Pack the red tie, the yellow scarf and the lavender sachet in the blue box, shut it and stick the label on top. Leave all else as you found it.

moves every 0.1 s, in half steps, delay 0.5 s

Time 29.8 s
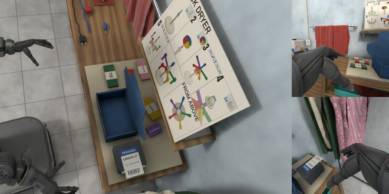C564 R469711265565566538552498415080t513490603i518589604m503590605r489590602l476588586e364695230 L423727392578557472444542429081t513510603i518411604m503411605r489410602l476412586e306694373

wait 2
R500504504496494504500e502502502
R502510510492486508500e502504504
R502518516486476512500e504506506
R502524522480466516500e506508508
R502528530476454518500e508510512
R502528536472444518500e510510514
R502526540470436516500e512512516
R500522542468428510500e514512516
R502514542470424502500e514514518
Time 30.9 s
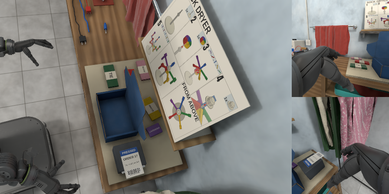C564 R469714268555573540563495422080t513490603i518589604m503590605r489590602l476588586e365696231 L423727392578557472444542429081t513510603i518411604m503411605r489410602l476412586e306694373

R504504542470422492500e514514518
R508496538472424482500e516514518
R512490536476428474500e516514518
R514484530478436470500e514512518
R514480526480444466500e514510518
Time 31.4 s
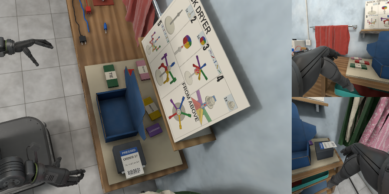C564 R468720277526587542593489464080t513490603i518589604m503590605r489590602l476588586e368699234 L423727392578557472444542429081t513510603i518411604m503411605r489410602l476412586e306694372

R516478520484454466500e512508516
R514478514488462468500e510508512
R512480508490472472500e508506510
R510486506492482480500e506504508
R506492504496490488500e504502504
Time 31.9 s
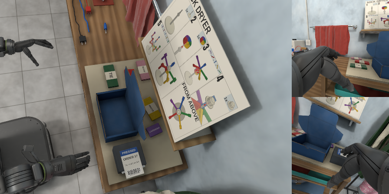C564 R471718284522590537593470519080t513490603i518589604m503590605r489590602l476588586e371701239 L423727392578557472444542429081t513510603i518411604m503411605r489410602l476412586e306694372

Re502502502
hold
hold
hold
hold
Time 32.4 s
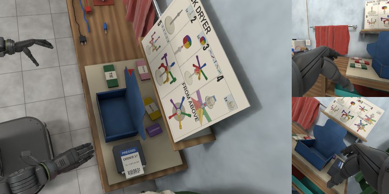C564 R474714286531588536580455540080t513490603i518589604m503590605r489590602l476588586e373703241 L423727392578557472444542429081t513510603i518411604m503411605r489410602l476412586e306694373

Rr500496501
Ri501500500m501500500r500476499l501487505
Ri502500500r501450481l504461502
Rm502500500r502451459l506447481
Rr502472457l504461461
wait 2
Rr500501497l500502495
